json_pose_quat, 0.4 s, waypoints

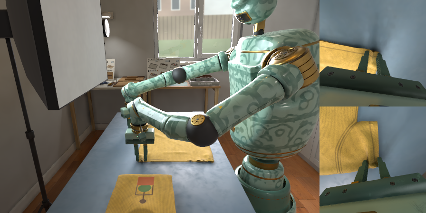R 631 -190 14, 0 0 -100, 85 53 0, 27. L 548 114 15, -1 0 -100, 100 1 -1, 21. Base. Camera 439 844 461, 4 -95 -30, -100 -3 -2
{"right": {"position": [0.631, -0.190, 0.014], "rotation": [0.001, -0.484, -0.875, 0.001], "gripper": 0.027}, "left": {"position": [0.548, 0.114, 0.015], "rotation": [0.002, -0.703, -0.711, 0.001], "gripper": 0.021}, "base": [0.000, 0.000, 0.000]}

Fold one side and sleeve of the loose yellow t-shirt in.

{"right": {"position": [0.630, -0.191, 0.009], "rotation": [0.000, -0.484, -0.875, 0.004], "gripper": 0.012}, "left": {"position": [0.548, 0.114, 0.013], "gripper": 0.014}}
